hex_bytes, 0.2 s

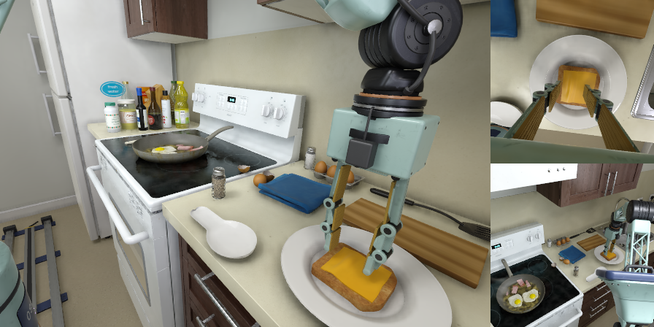R 203 282 343, 0 100 0, 65 0 -76, 60. Base. Camera 1259, 2 35 94, 100 -4 0

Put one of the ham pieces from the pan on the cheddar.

8047E67CD800800800A91800800800
